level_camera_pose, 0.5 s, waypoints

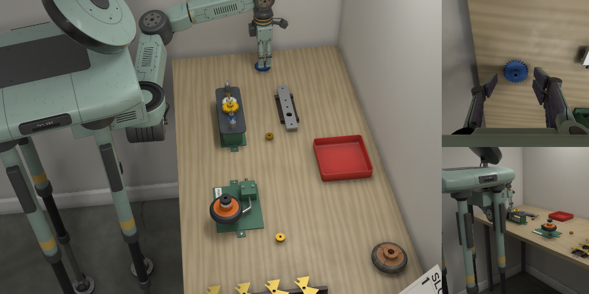R 91 1290 1663, 0 100 0, 14 0 -99, 69. Base. Camera 1337, -3 72 69, 100 4 0
R523822666500600500514500401069 B500500500

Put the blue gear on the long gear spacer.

R523830666500600500514500401069
